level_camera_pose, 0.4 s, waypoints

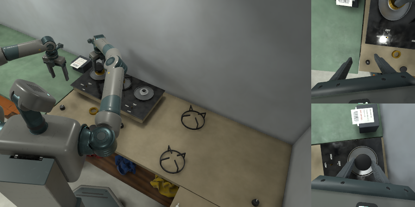R -362 1100 1316, -17 97 17, 70 0 72, 65. L -584 1062 1154, 0 100 0, 97 0 -25, 87. Base. Camera 2116, 3 75 66, 100 -4 0
R409775579483597517570500572065 L354766539500600500597500475087 B500500500

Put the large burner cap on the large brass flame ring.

R410775579483597517570500572055
